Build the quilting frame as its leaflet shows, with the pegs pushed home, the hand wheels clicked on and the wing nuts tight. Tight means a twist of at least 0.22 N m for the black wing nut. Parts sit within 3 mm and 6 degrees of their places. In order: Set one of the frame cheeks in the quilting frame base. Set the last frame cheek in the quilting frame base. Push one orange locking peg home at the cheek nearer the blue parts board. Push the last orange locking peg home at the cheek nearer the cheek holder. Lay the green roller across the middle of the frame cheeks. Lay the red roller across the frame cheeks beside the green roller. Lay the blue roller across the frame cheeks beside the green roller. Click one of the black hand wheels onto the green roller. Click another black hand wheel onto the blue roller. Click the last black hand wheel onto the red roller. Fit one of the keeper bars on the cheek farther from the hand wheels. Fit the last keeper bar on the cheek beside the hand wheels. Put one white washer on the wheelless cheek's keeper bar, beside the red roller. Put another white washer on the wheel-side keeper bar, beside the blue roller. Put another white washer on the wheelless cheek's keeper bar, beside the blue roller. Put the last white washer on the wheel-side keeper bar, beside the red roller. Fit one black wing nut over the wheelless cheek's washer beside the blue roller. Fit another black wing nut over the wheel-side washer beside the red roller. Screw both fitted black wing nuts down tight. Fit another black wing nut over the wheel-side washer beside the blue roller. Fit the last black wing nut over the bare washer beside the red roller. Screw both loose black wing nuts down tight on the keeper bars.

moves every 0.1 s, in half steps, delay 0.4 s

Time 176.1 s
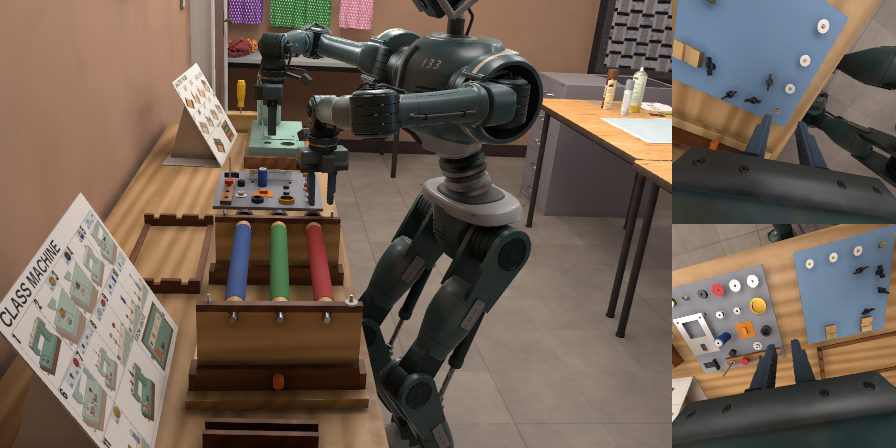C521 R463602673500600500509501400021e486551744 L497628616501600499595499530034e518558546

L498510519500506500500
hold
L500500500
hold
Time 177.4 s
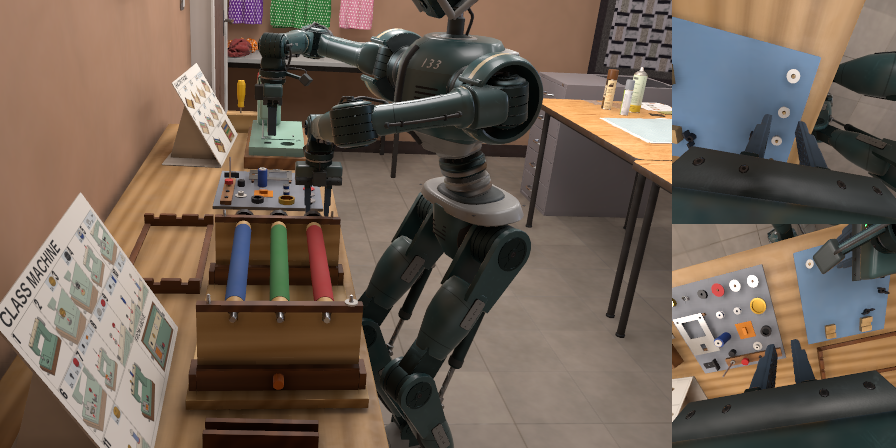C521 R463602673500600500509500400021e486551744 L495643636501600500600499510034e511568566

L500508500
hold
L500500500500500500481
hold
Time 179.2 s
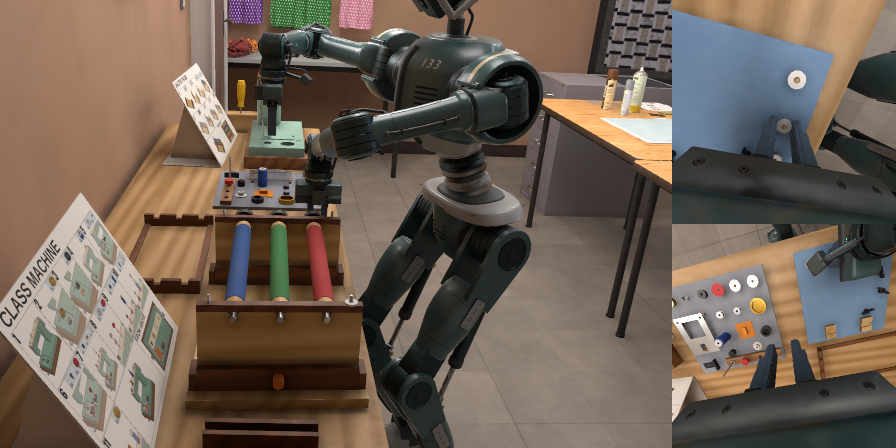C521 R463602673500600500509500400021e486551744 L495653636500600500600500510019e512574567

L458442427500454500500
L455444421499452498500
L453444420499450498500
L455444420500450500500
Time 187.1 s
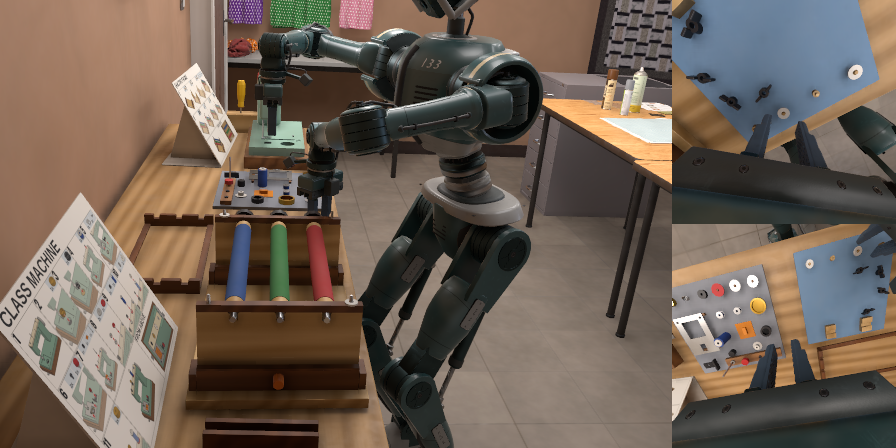C521 R463602673500600500509500400021e486551744 L496644621500600500564500577034e516568552

hold
L500498500500500500481
hold
hold
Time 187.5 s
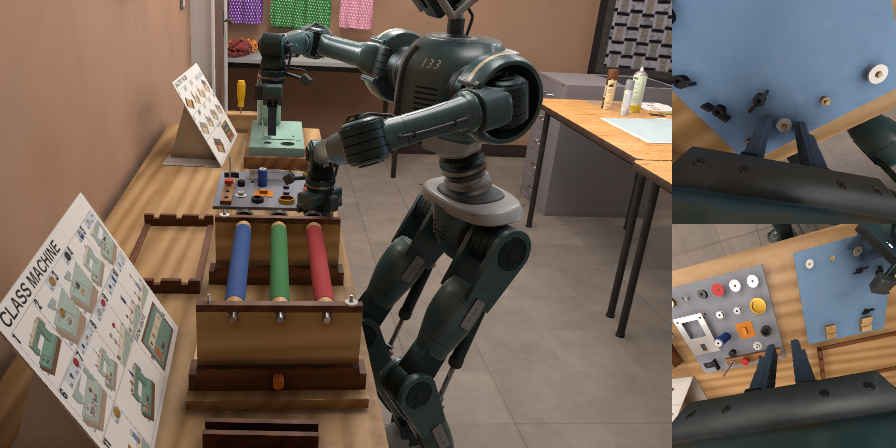C521 R463602673500600500509500400021e486551744 L496653621500600500564500577034e516573554

hold
hold
hold
L500486500500500500494
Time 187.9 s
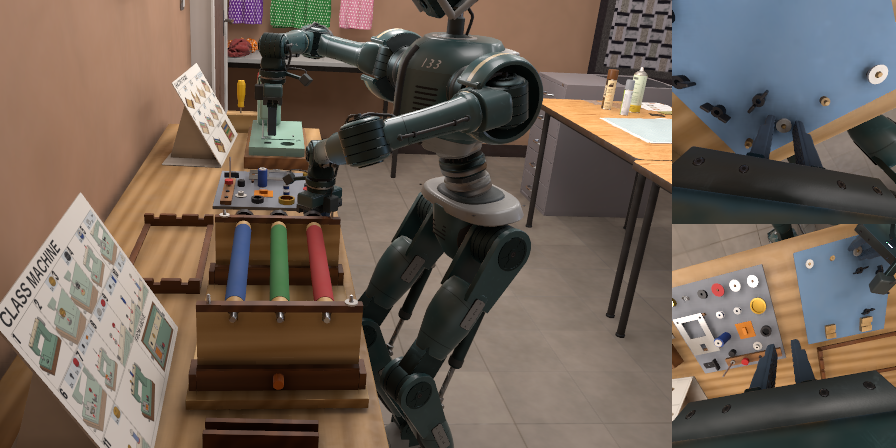C521 R463602673500600500509500400021e486551744 L496653621500600500564500577021e516573554

L500466496
L501442482500494500500
L503428463500486500500
L506420447500480500500
L508418435500476500500
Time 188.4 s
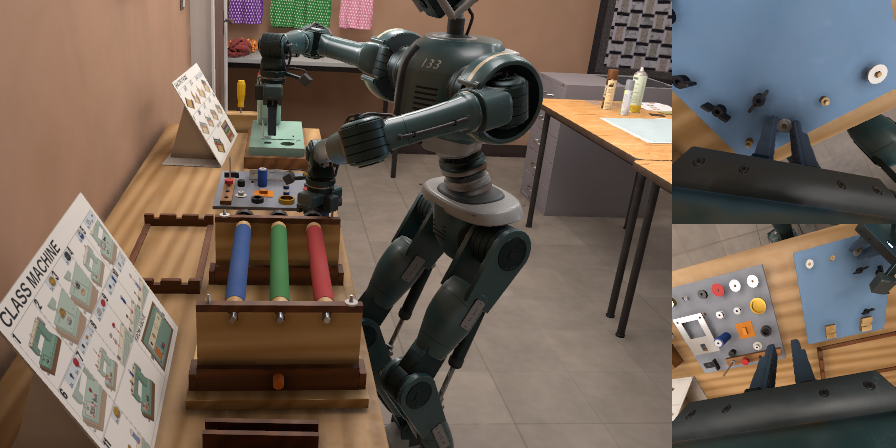C521 R463602673500600500509500400021e486551744 L496652621500600500564500577019e516572553

L508420430499476498500
Re501500502 L508422430499476498500e543446441
L510420430499474498500
L509422428500474500500
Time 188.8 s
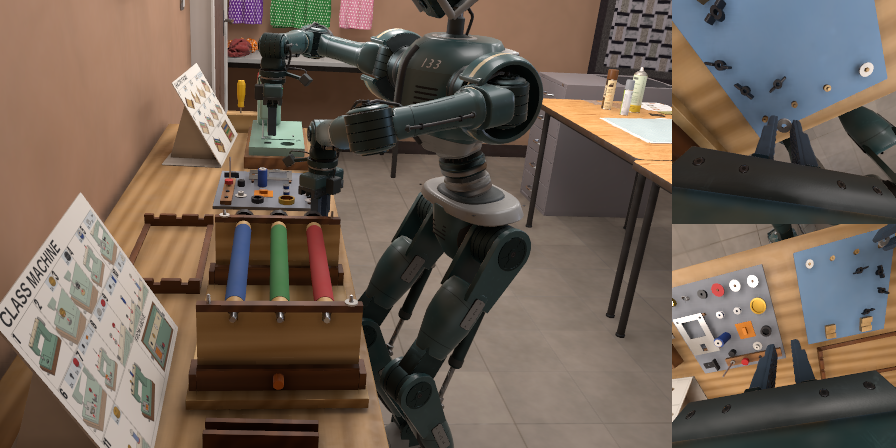C521 R463602673500600500509500400021e486551744 L497638614500600500557500582019e519564545

L509430423500474500500
L509440414499474498500
L510454407499472498500
L512468402500474500500
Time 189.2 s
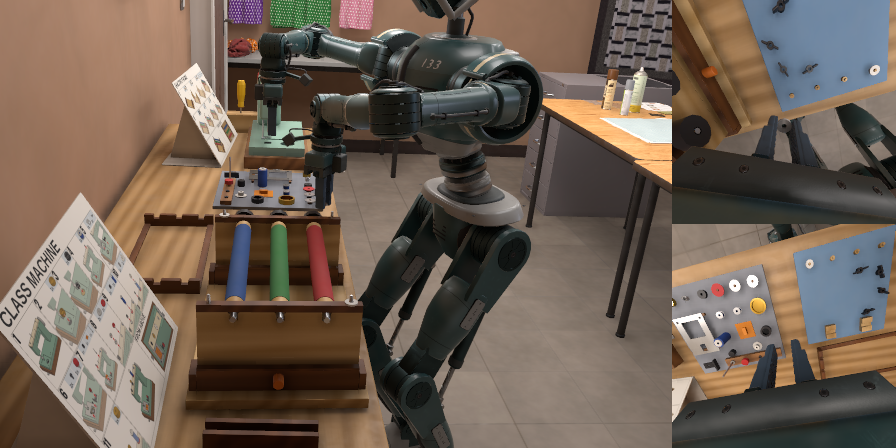C521 R463602673500600500509500400021e486551744 L499621599500600500541500591019e528553531

L512482396500474500500
L511492394499474498500
L511498394497474499500e576498470
L514500395498476501500
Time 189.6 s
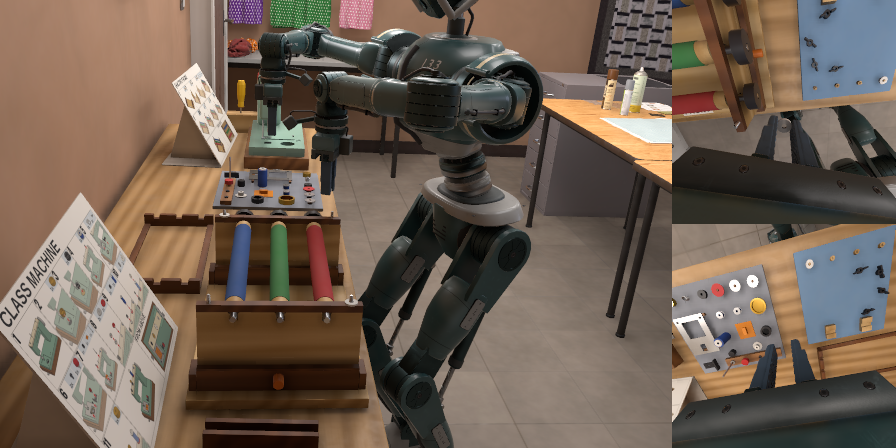C521 R463602673500600500509500400021e486551744 L501608582500600501523500597019e543547520

L513500393498476501500
L513502393500474500500
L513502393500474500500
L514500395499476498500
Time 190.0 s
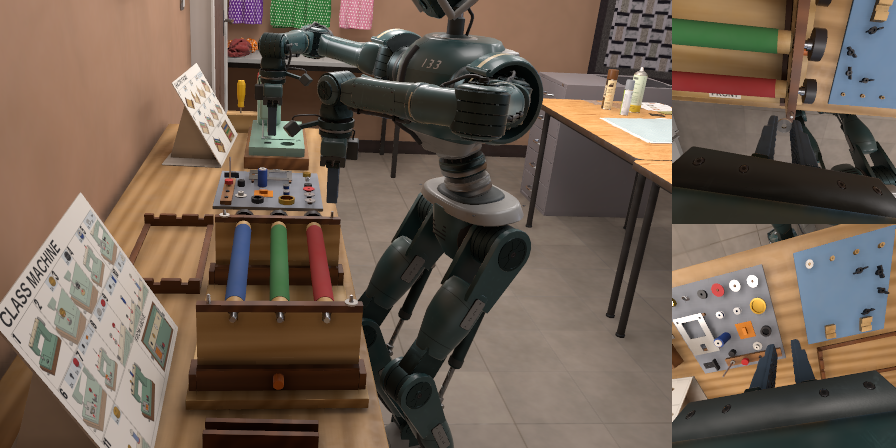C521 R463602673500600500509500400021e486551744 L503605560500600501503499600019e560547511

L514500395499476498500
L511500394498474501500
L511500394498474501500
L513500393498476501500e520496500
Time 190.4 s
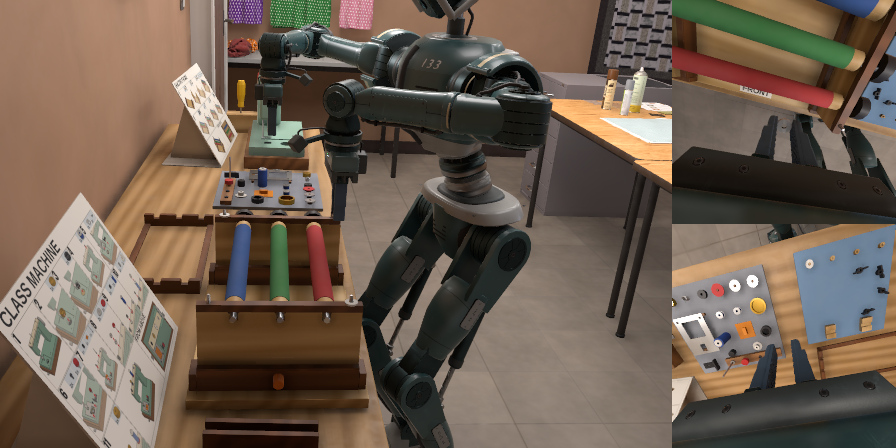C521 R463602673500600500509500400021e486551744 L506605537499600501485499599019e575549507

L514500395500476500500
L514500395500476500500
L513500398499476498500
L511500403497476499500
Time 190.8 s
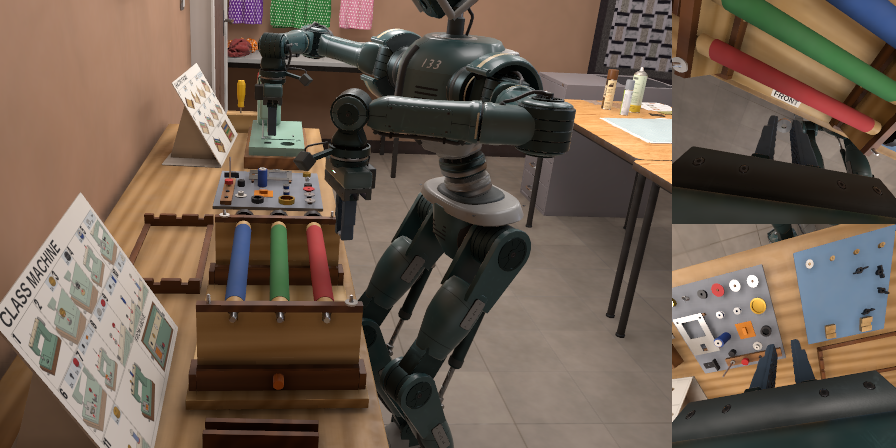C521 R463602673500600500509500400021e486551744 L509605514500600501467499594019e583551506

L508500426498482501500
L504500452498490501500
L501500478
L499500494500498500500
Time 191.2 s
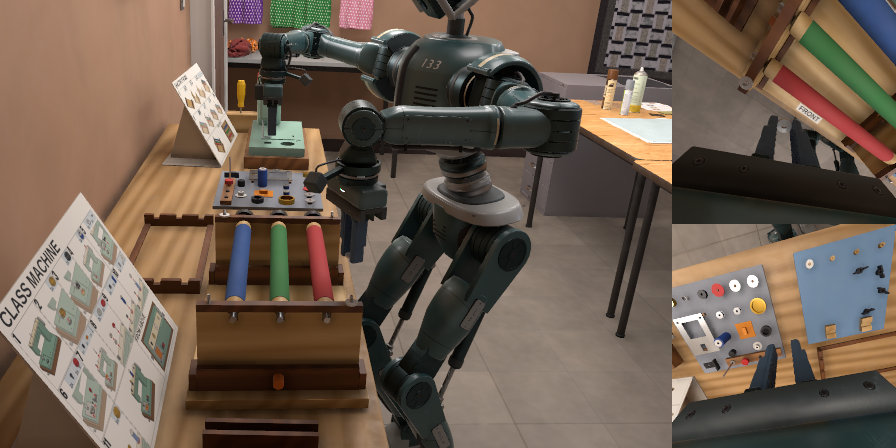C521 R463602673500600500509500400021e486551744 L511605492500600502451499587019e585551506

hold
hold
hold
hold
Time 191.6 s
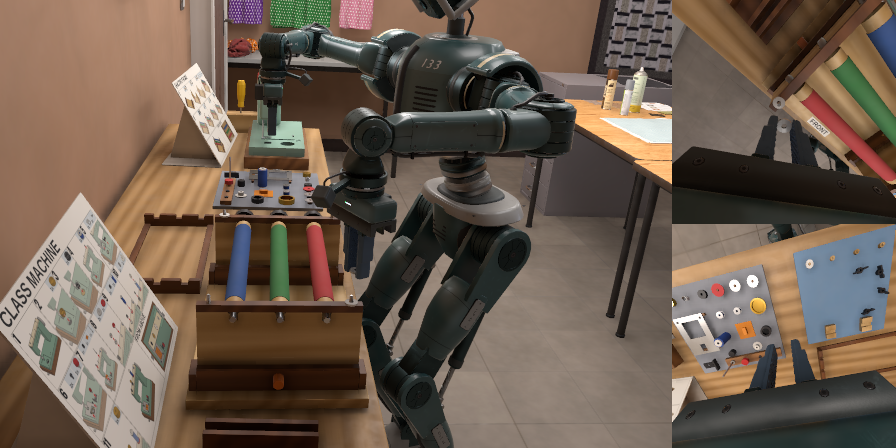C521 R463602673500600500509500400021e486551744 L513605480500600501443499582019e583551506

hold
L501500502
hold
L500500500
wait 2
B500503497
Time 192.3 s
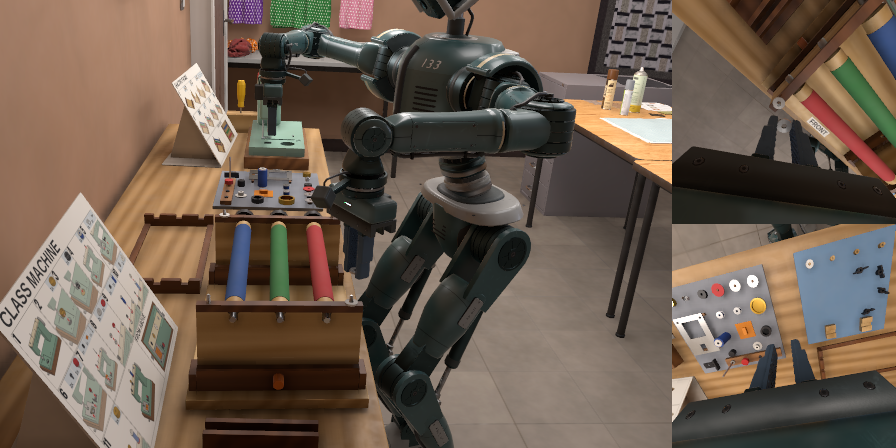C521 R463602673500600500509500400021e486551744 L513605481499600501443499582019e583551506

B499507492
B499512486
B498516481
B498521475
B497525471
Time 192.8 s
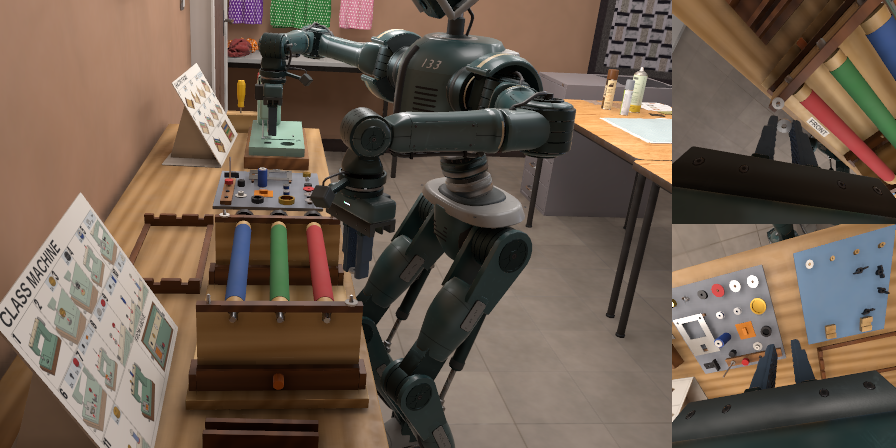C521 R463602673500600500508500400021e486551744 L512605481500600501443499582019e583551506

B497529466
B497532463
B497534459
B497536457
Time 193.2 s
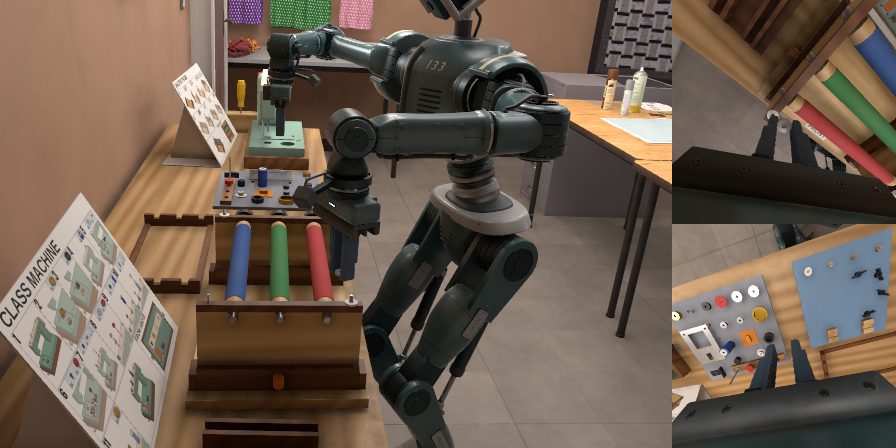C521 R469602674500600500502500400021e495551743 L506605478500600501448499585019e579551500

B496538455
B496539454
B496538454
B497537455
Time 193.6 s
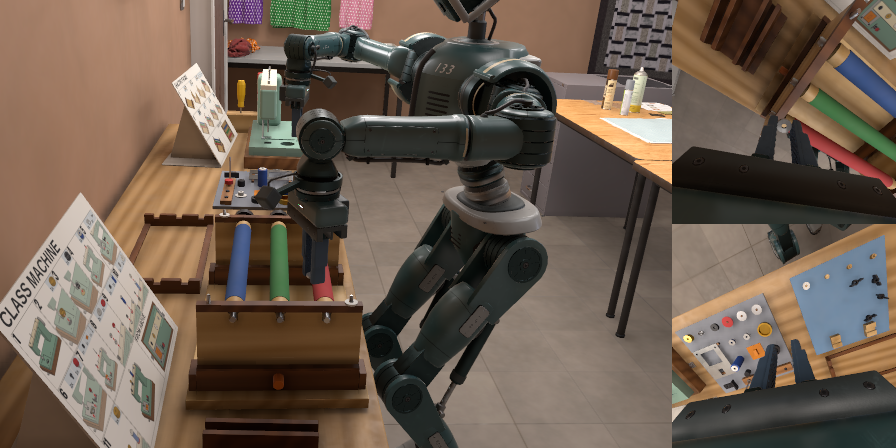C521 R480602673500600500491500400021e513551740 L495605475500600501458499591019e570551489

B497537457
B497535459
B497533461
B497529465
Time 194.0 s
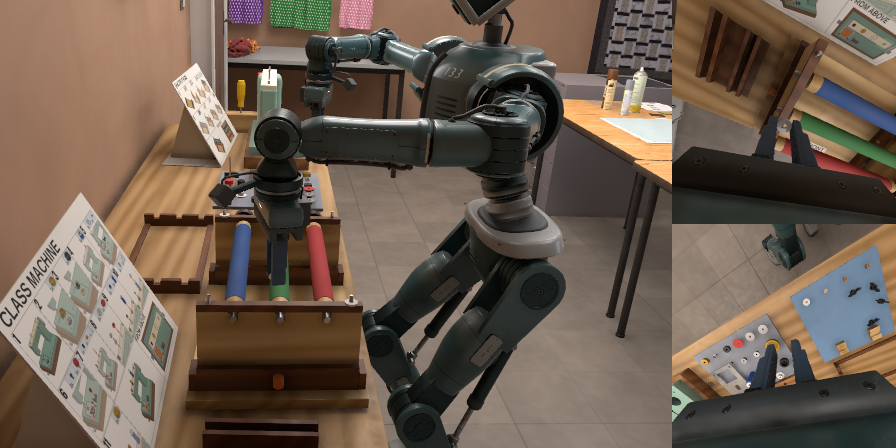C521 R493601671500600500477500403021e535551732 L481605472500600501471499596019e558551476

B497526469
B497523473
B498518478
B499514483
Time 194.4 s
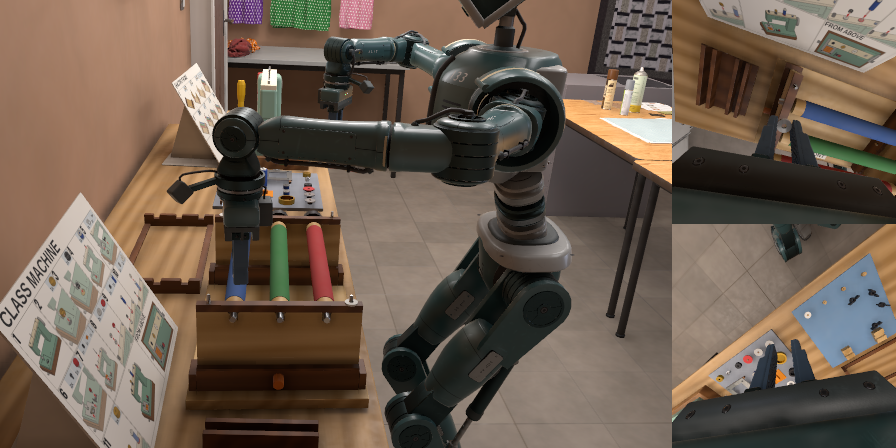C521 R504601667500600501466500406021e553551723 L468605472500600501482499598019e544551466

B499509489
hold
hold
hold
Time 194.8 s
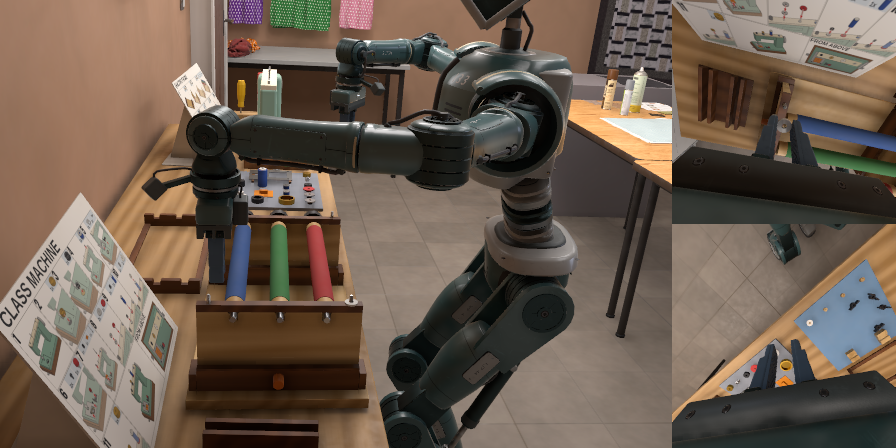C521 R511601665500600501459500409021e565551716 L460605472500600501490499599019e535551460

hold
hold
L500506496
L501510493
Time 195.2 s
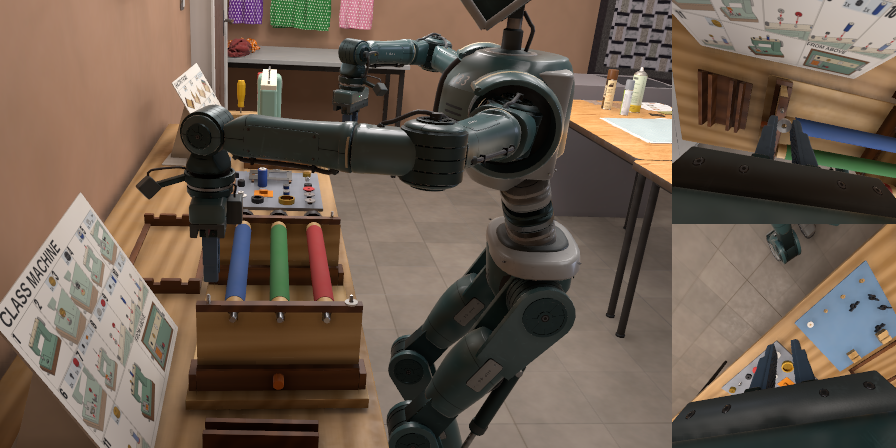C521 R512602664500600501458500409021e568551714 L459605473500600501491499600019e533551459

L501518493
L501520497
L500514500
hold
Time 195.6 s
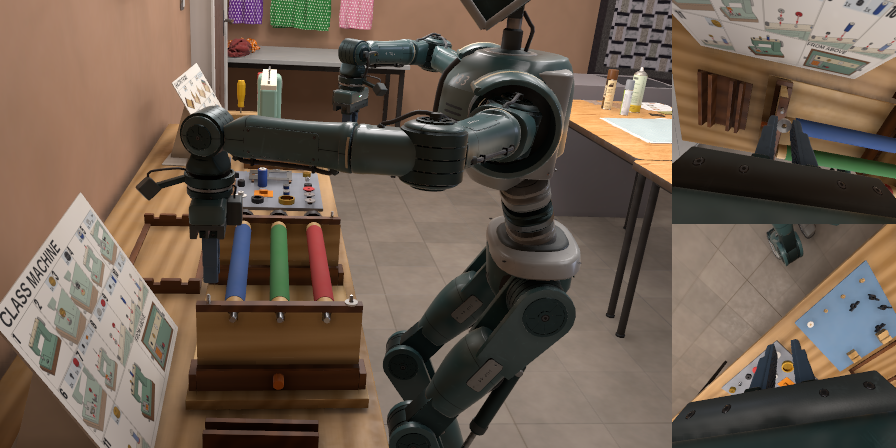C521 R512602664500600501458500409021e568551714 L459606472500600501491499600019e533551459

hold
hold
hold
hold
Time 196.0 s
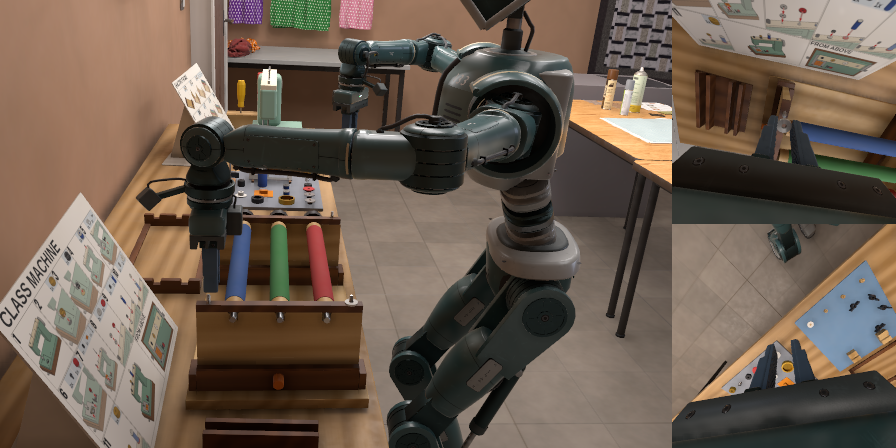C521 R512602664500600501458500409021e568551714 L459609472500600501491499600019e533553459

hold
L496508500
L493516499
L493518499
L497512499
L500506500
L500504500
L500506500
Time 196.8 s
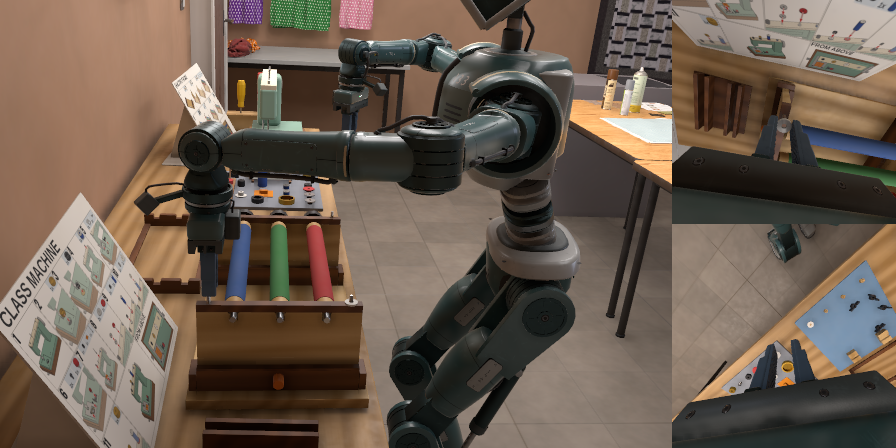C521 R512602664500600501458500409021e568551714 L458611471500600501491499600019e532553459

L500508500
L500512500
L500514500
L500514500
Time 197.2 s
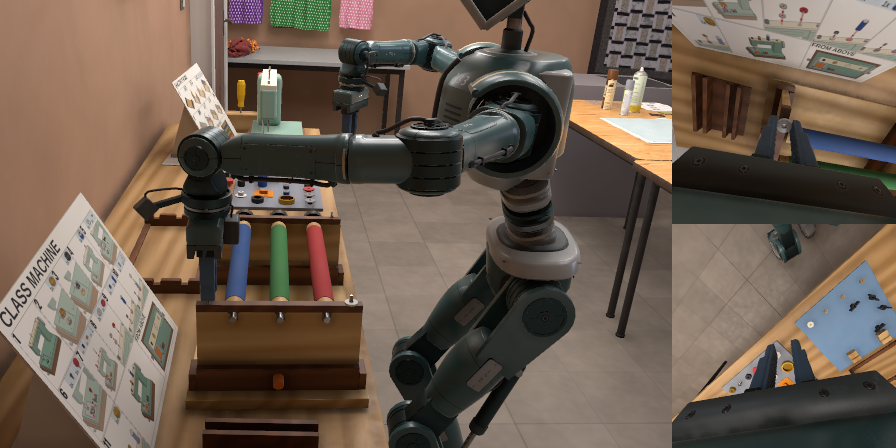C521 R512602664500600501458500409021e568551714 L458613471500600501491499600019e532553460

L500512500
hold
hold
hold
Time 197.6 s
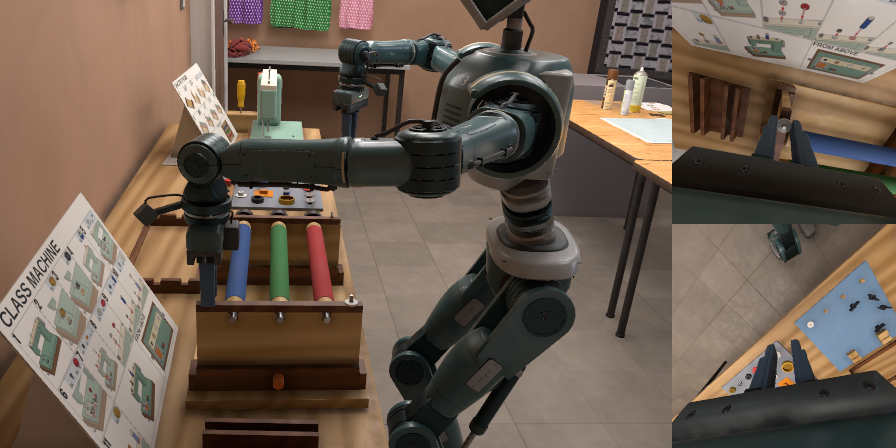C521 R512602664500600501458500409021e568551714 L458615471500600501491499600019e532554460

L500500500500500500510
L500500500500500500508
hold
hold
hold
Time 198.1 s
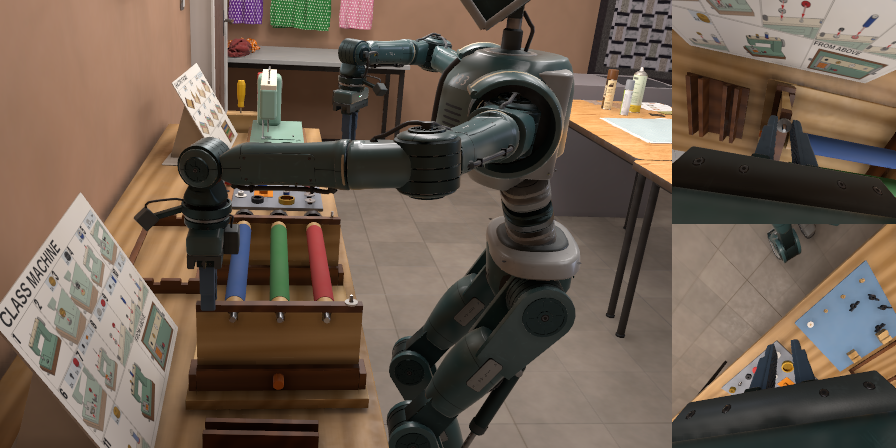C521 R512602664500600501458500409021e568551714 L458616471500600501491499600019e532555460

hold
R493514494500494500513 L500484500
R484532490500486500500 L500466500
R469560481500476500500 L500456500
R460580474502468499500 L500460500
R455592468502462499500 L498476501
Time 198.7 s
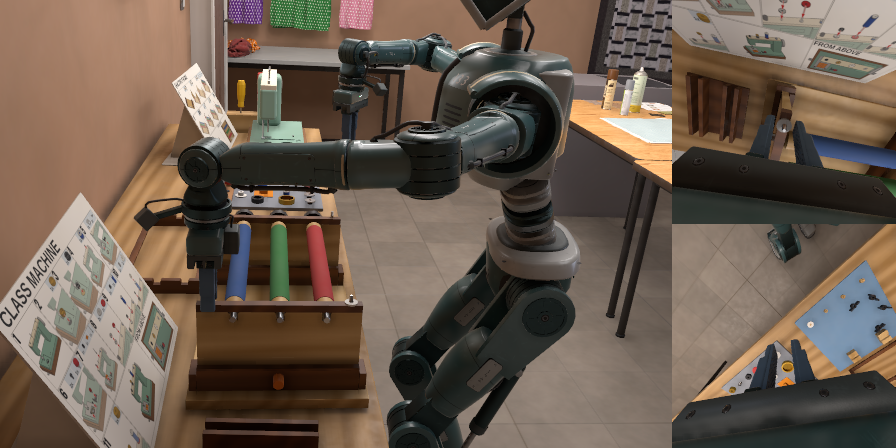C521 R512602664500600501458500409021e568551714 L458616471500600501491499600027e532555460

R452594467501460502500
R453592469501462502500e435526468
R456586472500464500500e442522469
R466568478500472500500
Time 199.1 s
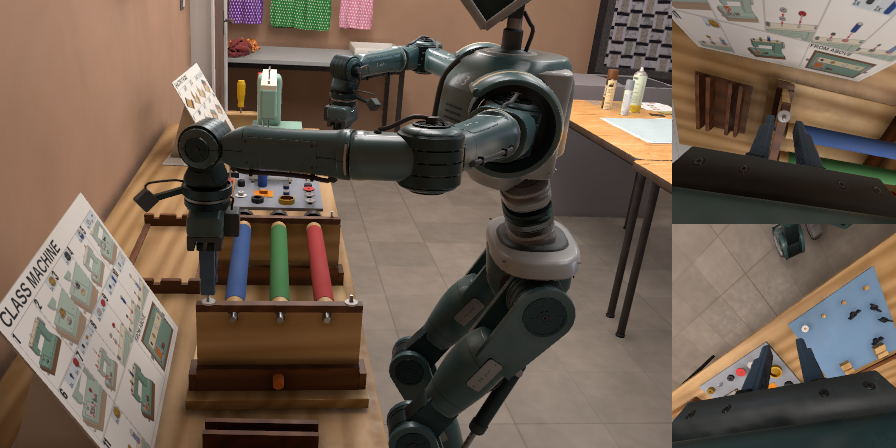C521 R507613661500600501473501404034e560553712 L458609471500600501491499600027e532553460

R478544486501482502500
R490520492501490502500
R497506497
hold
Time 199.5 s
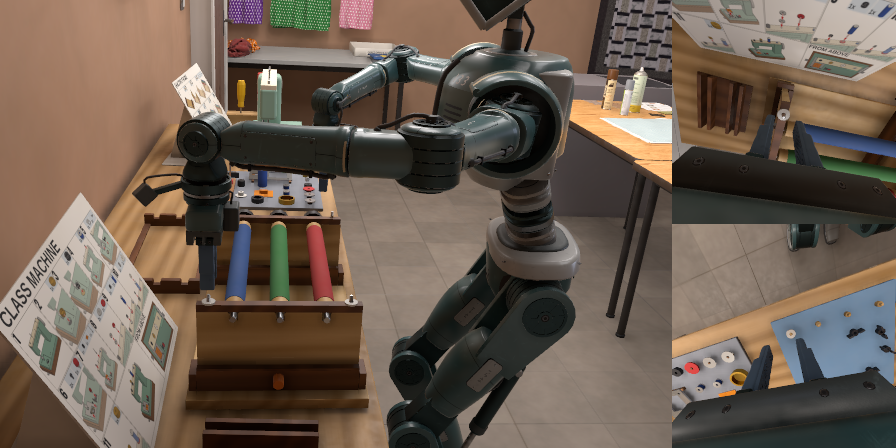C521 R497633654501600502501502400034e546559706 L458608471500600501491499600027e532553460

hold
hold
R498516501
R498534501498502501500
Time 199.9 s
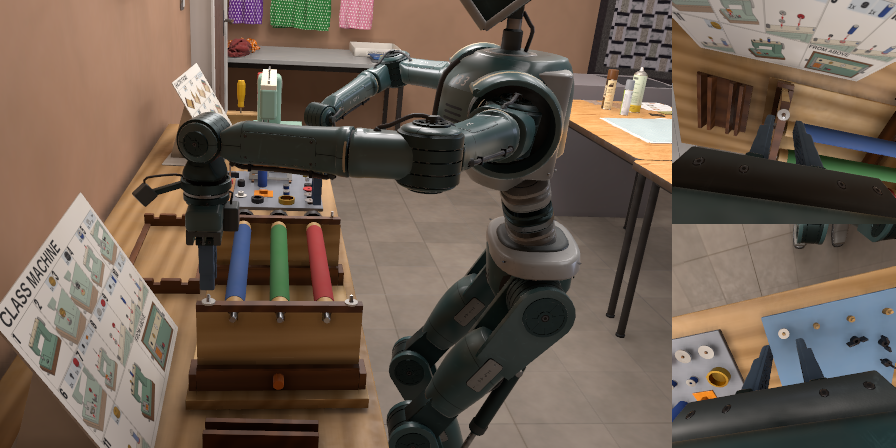C521 R494639652500600502510502401034e542561703 L458608471500600501491499600027e532553460

R498552501
R498558501
R498552501499500498500
R500540500
R500522500
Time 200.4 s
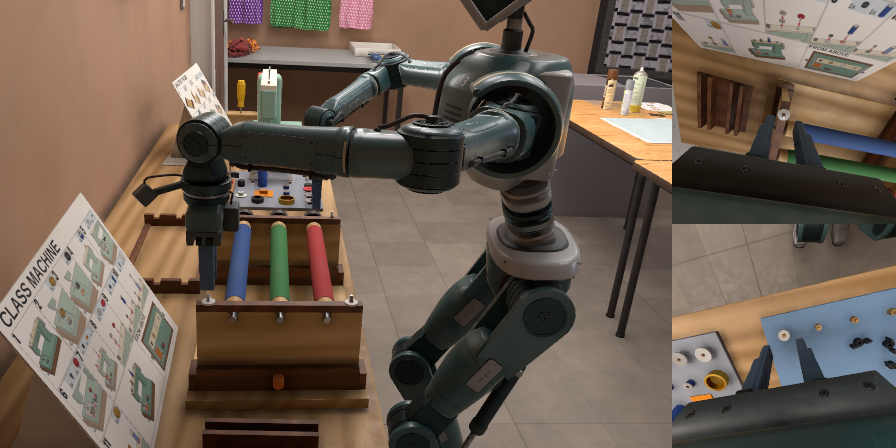C521 R493642652500600502509502400034e542563703 L458608471500600501491499600027e532553460

hold
hold
R500500500500500500481
hold
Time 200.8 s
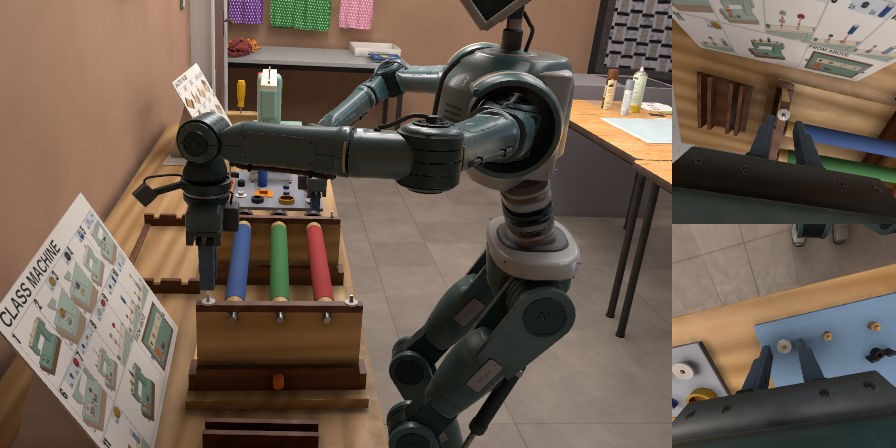C521 R493653652501600501509501400034e540567701 L458608472500600501491499600027e532553460

hold
hold
hold
hold
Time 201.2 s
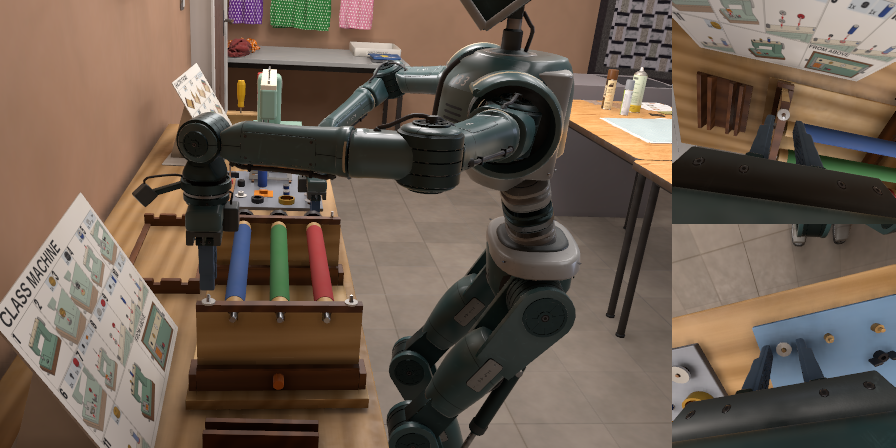C521 R493654652501600501509501400029e540568701 L458608471500600501491499600027e532553460

R500500500500500500494
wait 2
R500484500
R500466496
R502450475
R504442452
R507444429
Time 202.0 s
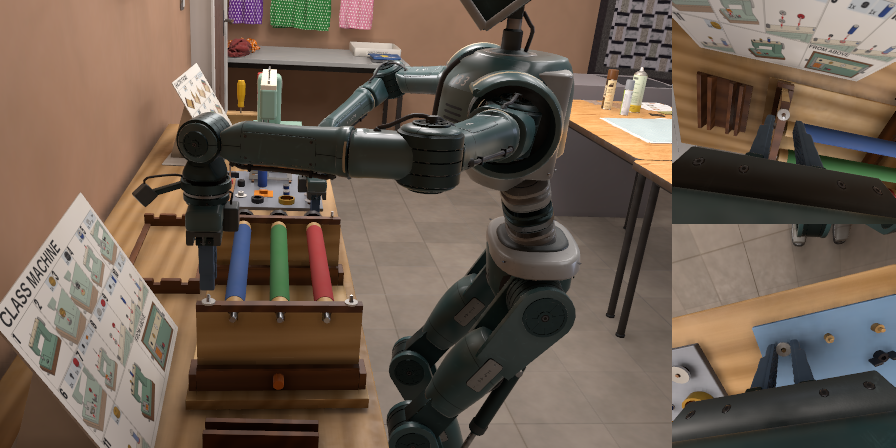C521 R493654652501600501509501400019e540568701 L458608471500600501491499600027e532553460

R507448413e456482465
R509452408e450480457
R508450406
R508452406
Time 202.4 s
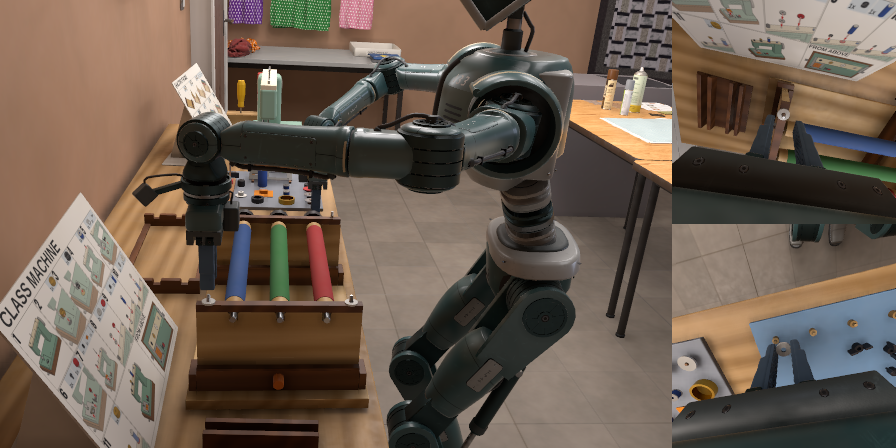C521 R494644647501600501509501400019e539565701 L458608472500600501491499600027e532553460

R508452406
R508450406
R509450408
R508450406
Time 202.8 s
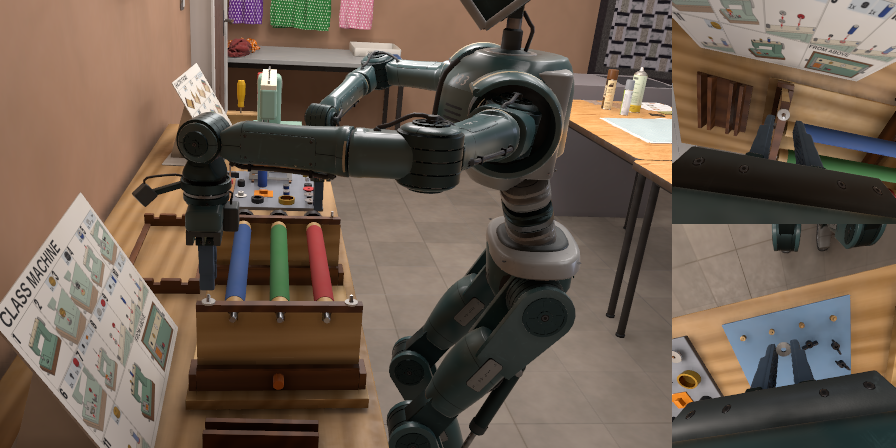C521 R495633628500600501509501400019e529561692 L458608471500600501491499600027e532552460

R508452406
R508452406e466474421
R507452409e472472418
R508452406e476472414
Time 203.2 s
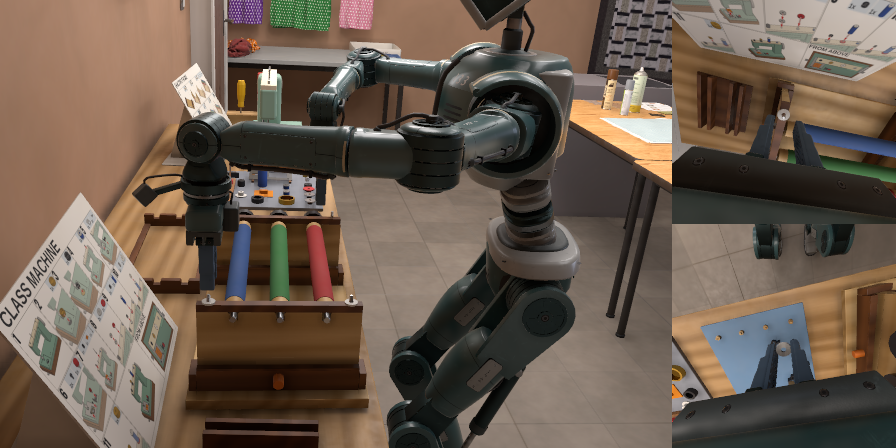C521 R496623609500600501509501400019e519558679 L458608472500600501491499600027e532552460

R508456406
R508470406
R507488413498502501500
R505508443
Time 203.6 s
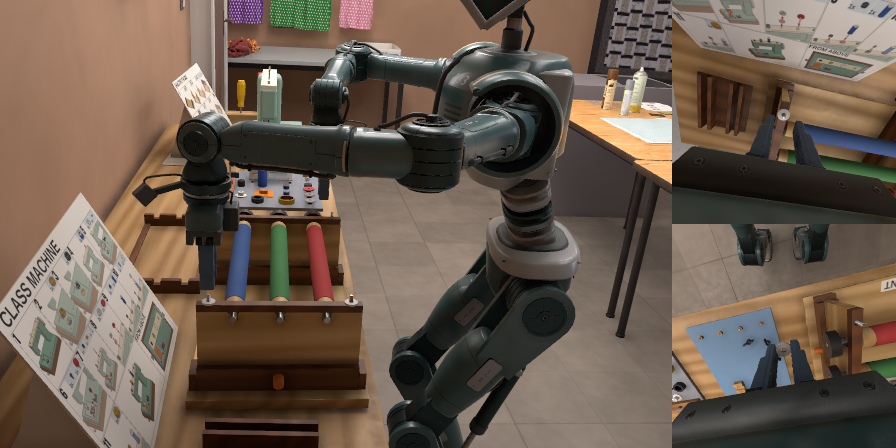C521 R498613589500600501509501400019e511552662 L458608472500600501491499600027e532552460

R501522478
R500518496
R500508500
hold
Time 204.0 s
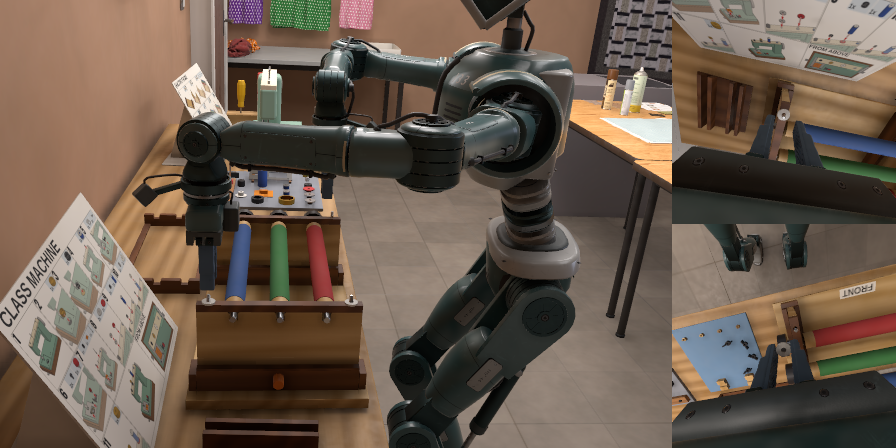C521 R500606569500600501508501400019e508549643 L458608471500600501491499600027e532552460

hold
hold
hold
hold
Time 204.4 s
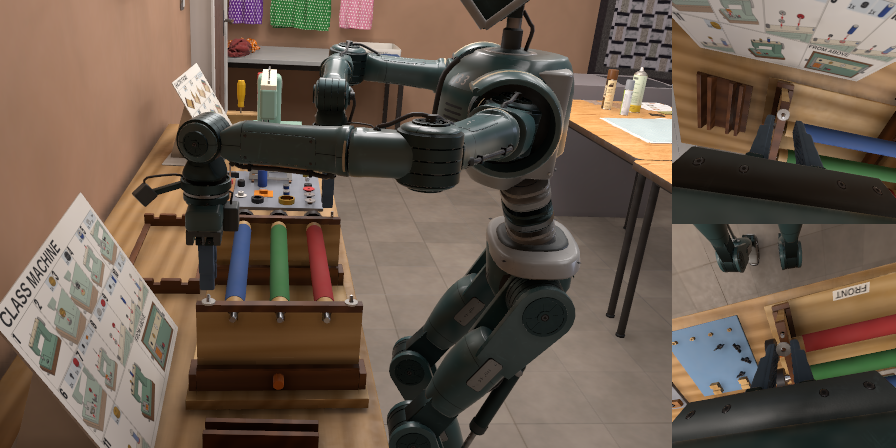C521 R500609566500600501508501400019e508551640 L458608472500600501491499600027e532552460

R504504500
R509510500502498499500
R512514501
R512514501
R507514501
R503510501
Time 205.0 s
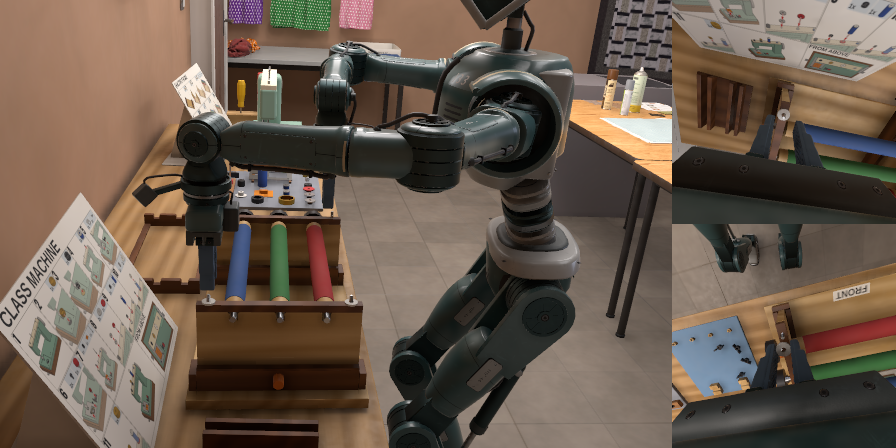C521 R500610566500600501508501400019e508551641 L458608471500600501491499600027e532552460

hold
R498502501
R498504501
R500510500
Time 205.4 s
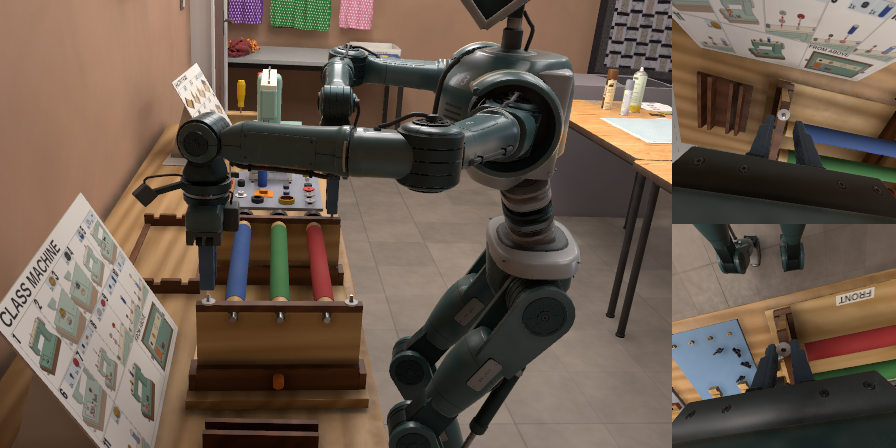C521 R502613567500600501509501400019e508552640 L458608472500600501491499600027e532552460

R500512500
R500518500
R500522500
R500526500
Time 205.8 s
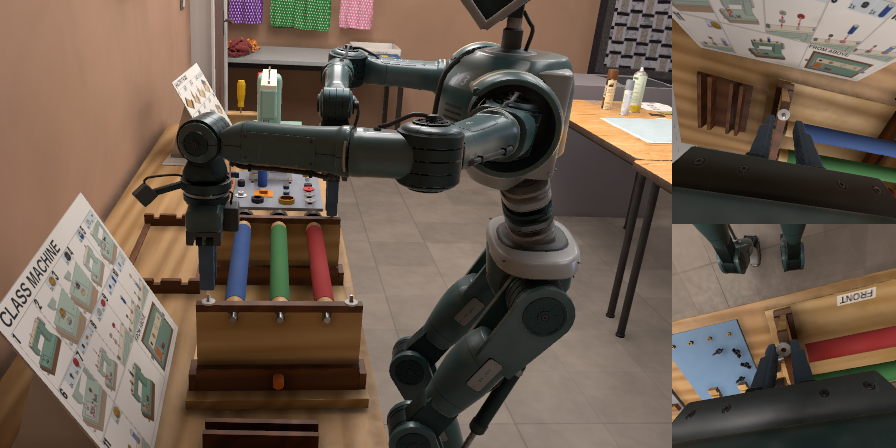C521 R502614567500600501509501400019e508553640 L458608472500600501491499600027e532552460

hold
hold
hold
hold
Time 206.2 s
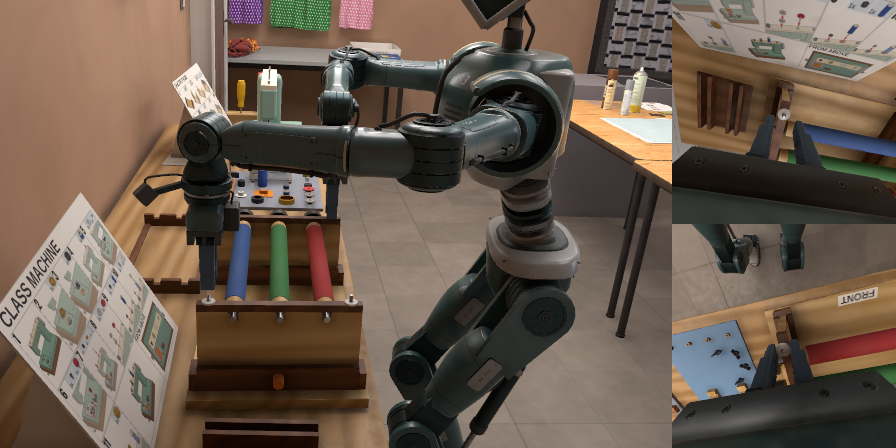C521 R502616567500600501509501400019e508554640 L458608472500600501491499600027e532552460

R500500500500500500510
R500500500500500500508
hold
hold
hold
